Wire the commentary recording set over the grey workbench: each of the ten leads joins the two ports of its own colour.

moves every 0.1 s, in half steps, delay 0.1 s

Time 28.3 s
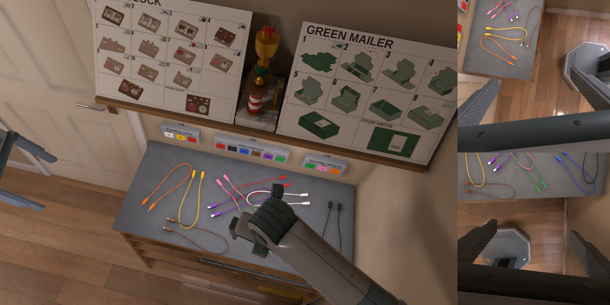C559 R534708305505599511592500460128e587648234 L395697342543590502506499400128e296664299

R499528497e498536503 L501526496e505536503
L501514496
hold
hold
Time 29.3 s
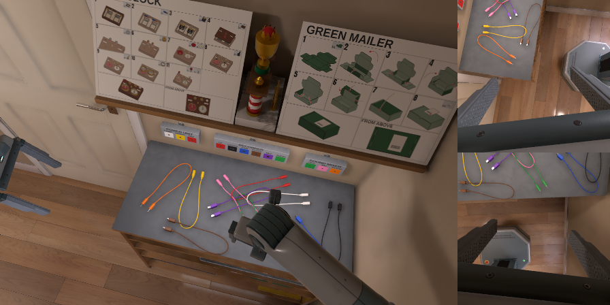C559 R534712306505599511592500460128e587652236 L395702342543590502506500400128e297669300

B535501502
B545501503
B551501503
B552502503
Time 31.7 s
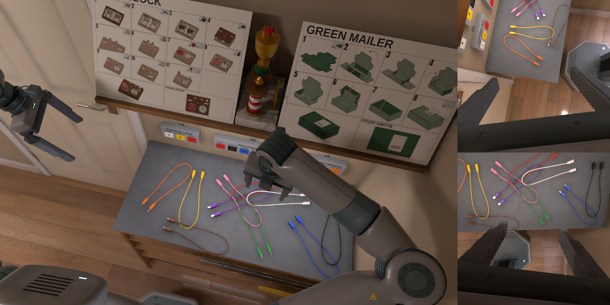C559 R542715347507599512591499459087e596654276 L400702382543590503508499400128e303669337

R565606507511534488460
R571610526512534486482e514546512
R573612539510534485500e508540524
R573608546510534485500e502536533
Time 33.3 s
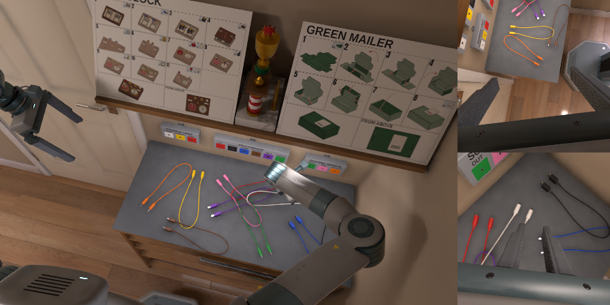C559 R590790379551585510528495404030e589692309 L400702381543590503508499400128e303669337

R545590569512532486500
R534570557511524488500
R521548541508516491500
R512524522505508496500
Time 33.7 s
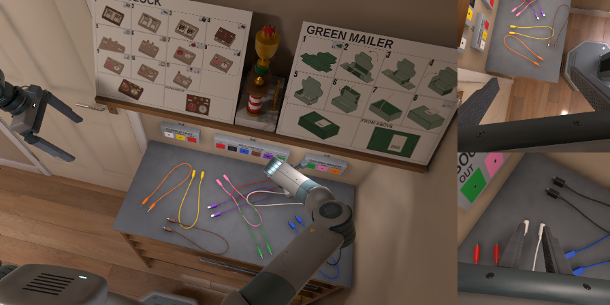C559 R598805390559581505510498401030e580704320 L400702382543590503508499400128e303669337

hold
hold
hold
hold
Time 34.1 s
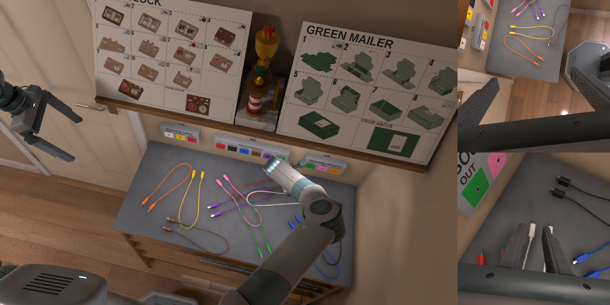C559 R599807393560580504508500400030e578705321 L400702381543590503508499400128e303669336

hold
hold
R501498498
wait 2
R507514500500502500500
R513530502
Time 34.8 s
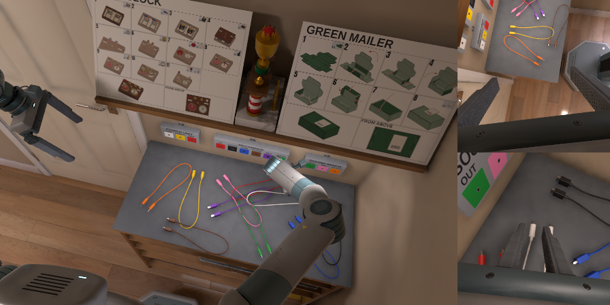C559 R599807393560580504508500400030e578706322 L400702381543590503508499400128e303669336

R516542501
R514542500501502498500
R511540498e482530512
R507536497e482526512
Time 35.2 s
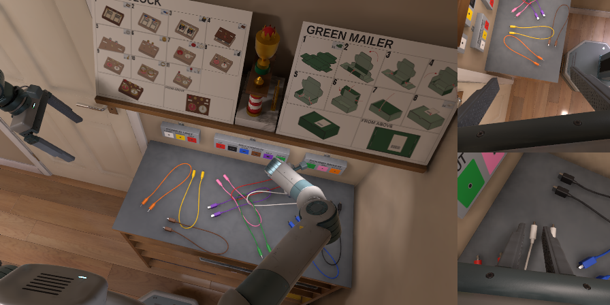C559 R601814393560580503506500400030e576711323 L400702381543590503508499400128e303669336

R504528498
R502518497
R501510498
hold
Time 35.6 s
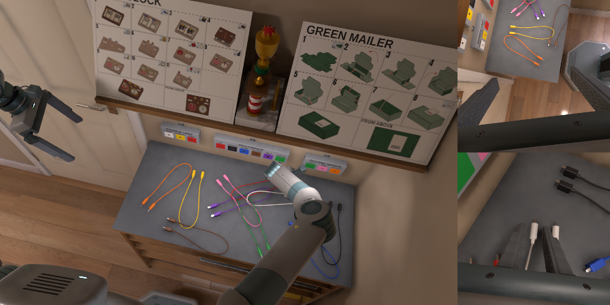C559 R602819393561580503506500400030e575714324 L400702381543590503508499400128e303669337

hold
R501496498
R501494498
R503496499
R501500498
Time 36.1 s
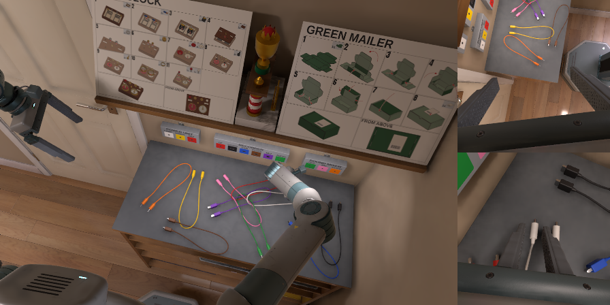C559 R602819393560580504506500400030e575714324 L400702381543590503508499400128e303669337

R501500498500500500470
R499500497
hold
hold
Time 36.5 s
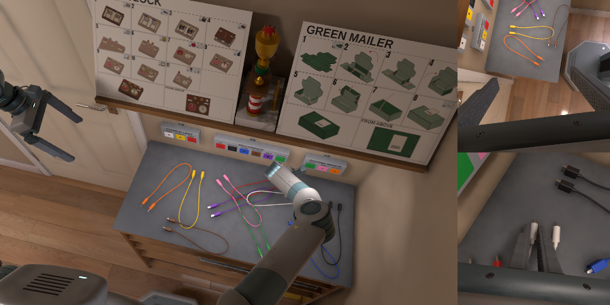C559 R603819393560580503506500400012e575714324 L400702381543590503508499400128e303669337

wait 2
R493472496
R484444492
R472420488e518444491
R462414484e516442494
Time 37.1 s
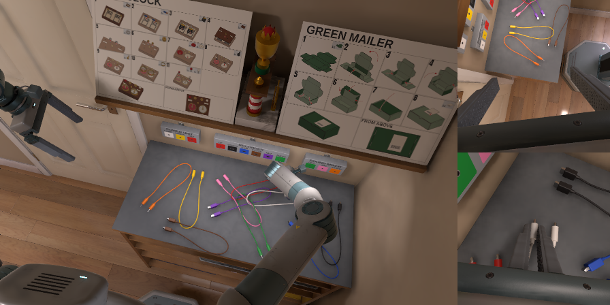C559 R601814393561580504506500400012e577709322 L400702382543590503508499400128e303669336

R447408482e512438493
R438404478e511440495 L499498497
R427398473e506434494
R420400468e500438500
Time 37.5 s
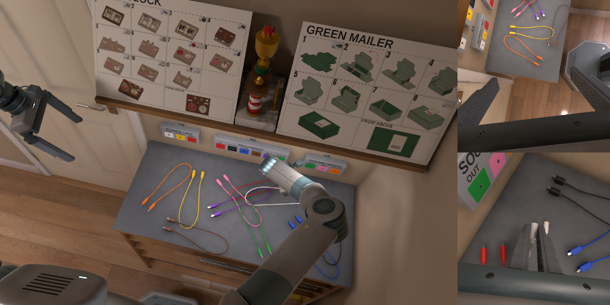C559 R592798390560580504506501400012e580697320 L400702381543590503508499400128e303669337

R415398465
R414400459
R415404450
R415406443e494444498
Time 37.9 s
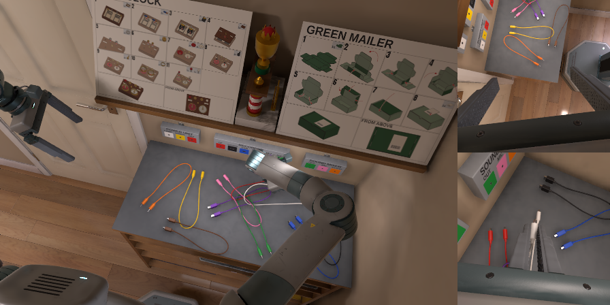C559 R577781384560580504506501400012e581687319 L400702381543590503508499400128e303669337

R419412434
R421412430498500499500
R426414424
R433410424498502496500e488448499
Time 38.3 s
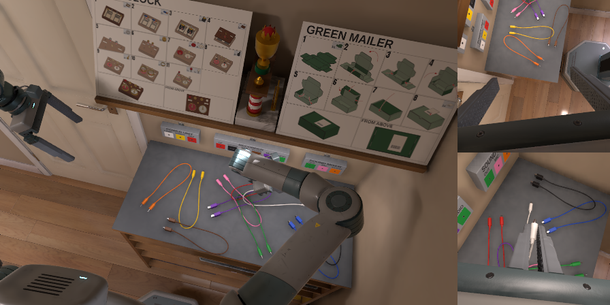C559 R561763371561579505507501400012e580677317 L400702381543590503508499400128e303669337

R444404429499502494500e484440499
R456396437499502490500e478420497
R472388445501502488500e471404490
R485378454499502487500e463386483
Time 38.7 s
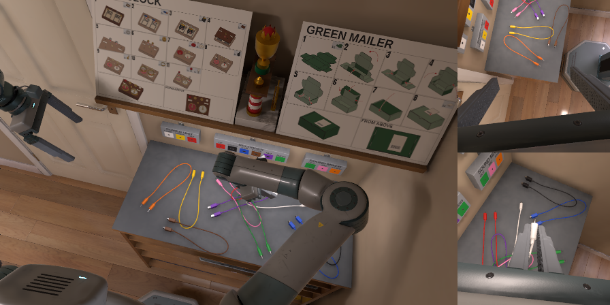C559 R553749361564577505507501400012e577664316 L400702381543590503508499400128e303669337

R502370465498502484500e464382471
R513366473499500483500e462380460
R523366480499500483500e465388452
R529368486501500484500e472406448
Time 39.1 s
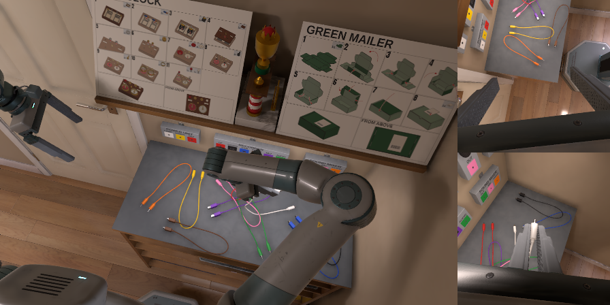C559 R553726356571571505507500400012e572644309 L400702381543590503508499400128e303669337

R528372487500502486500e474414446
R526378491502502487500e469418446
R520382492501500488500e471428449
R516386494501500491500e478444454
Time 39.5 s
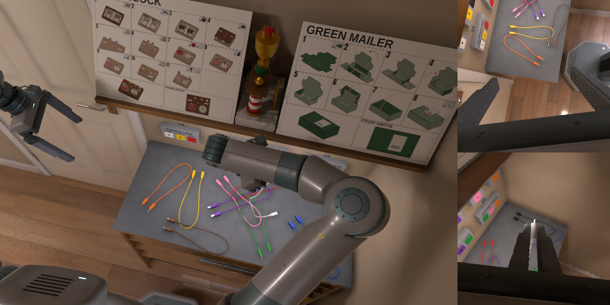C559 R558704354576565505506500400012e567629299 L400702381543590503508499400128e303669337

R512390493500500493500
R508394496
R503396495
R497398498501500498500e478464471
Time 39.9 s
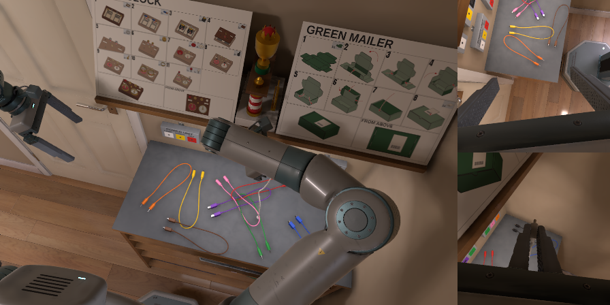C559 R560685353578562505506500400012e565622291 L400702381543590503508499400128e303669337

R488402499e458450469
R478410504e443446477
R464422507e441456492
R452438511e444468508
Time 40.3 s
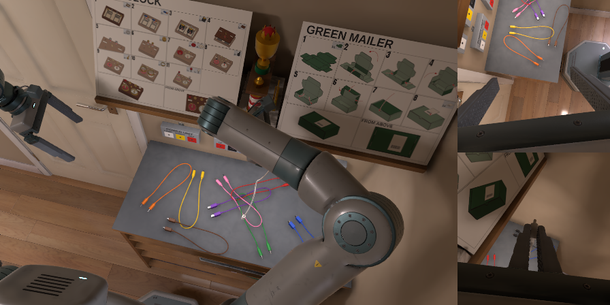C559 R557669354579562505506500400012e557613286 L400702381543590503508499400128e303669337

R445458514
R447476515
R456488512
R468492505
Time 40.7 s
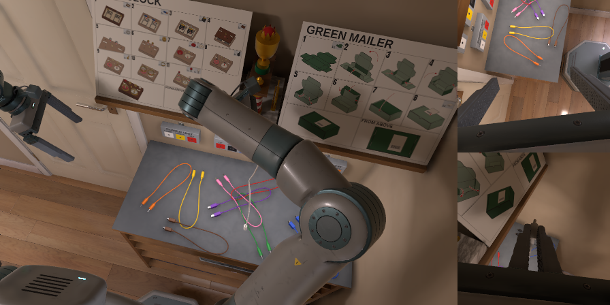C559 R547662357579561505506500400012e549610290 L400702381543590503508499400128e303669337

R483496501
hold
hold
hold
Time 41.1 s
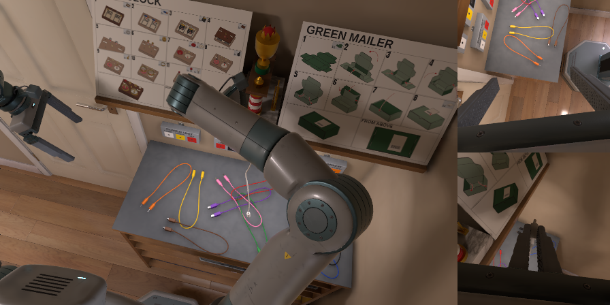C559 R544661358579561505506500400012e547609291 L400702381543590503508499400128e303669337

hold
hold
hold
R503498495
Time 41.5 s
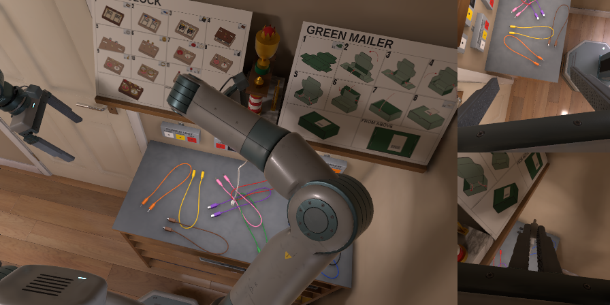C559 R544661358579561505506500400012e547609291 L400702381543590503508499400128e303669337

hold
hold
hold
hold
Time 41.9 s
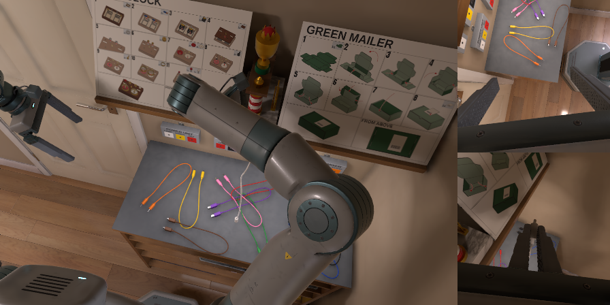C559 R544661358579561505506500400012e547609290 L400702381543590503508499400128e303669337

hold
hold
hold
hold
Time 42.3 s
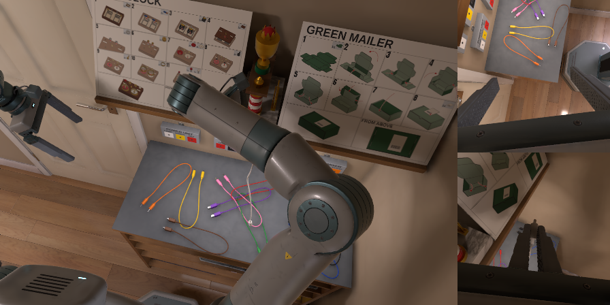C559 R544661358579561505506500400012e547609290 L400702381543590503508499400128e303669337

hold
hold
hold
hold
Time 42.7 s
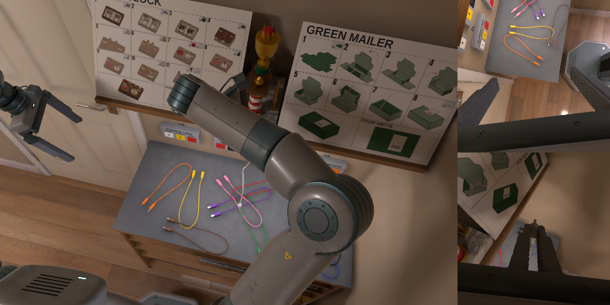C559 R544661358579561505506500400012e547609290 L400702381543590503508499400128e303669337

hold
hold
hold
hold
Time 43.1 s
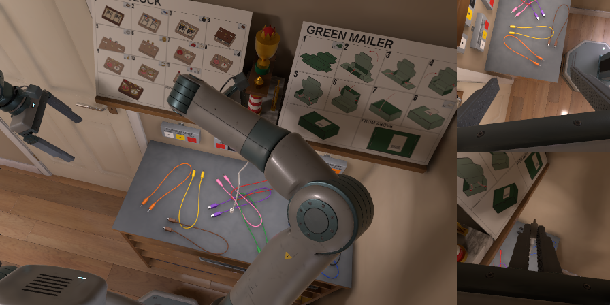C559 R544661358579561505506500400012e547609290 L400702381543590503508499400128e303669337

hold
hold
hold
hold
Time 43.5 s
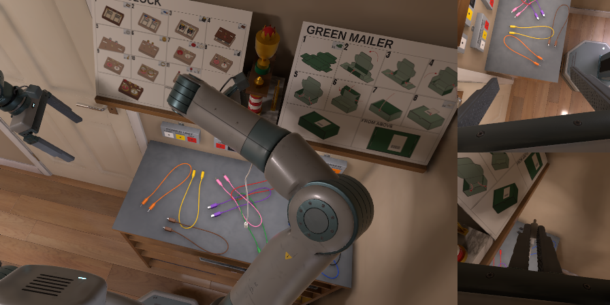C559 R544661358579561505506500400012e547609290 L400702381543590503508499400128e303669337

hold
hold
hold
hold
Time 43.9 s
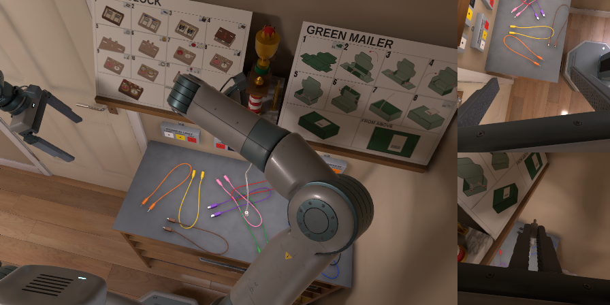C559 R544661358579561505506500400012e547609290 L400702381543590503508499400128e303669337

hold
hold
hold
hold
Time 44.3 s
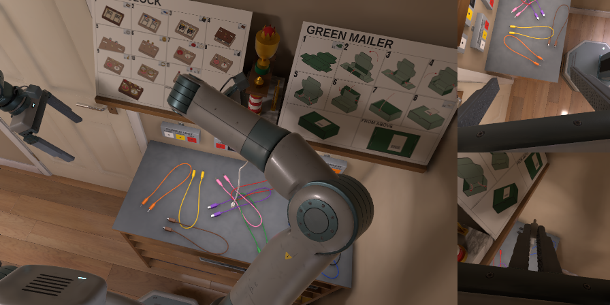C559 R544661358579561505506500400012e547609290 L400702381543590503508499400128e303669337

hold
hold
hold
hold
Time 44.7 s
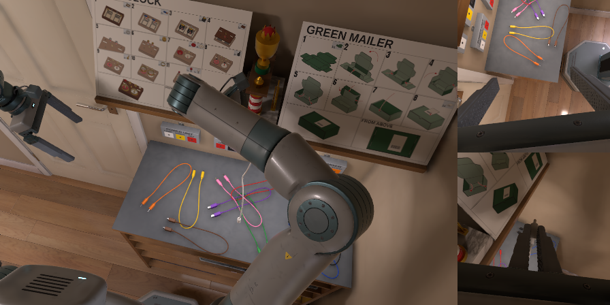C559 R544661358579561505506500400012e547609290 L400702381543590503508499400128e303669337

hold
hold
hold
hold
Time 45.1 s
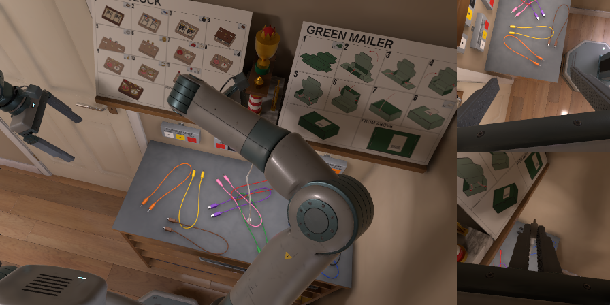C559 R544661358579561505506500400012e547609290 L400702381543590503508499400128e303669337

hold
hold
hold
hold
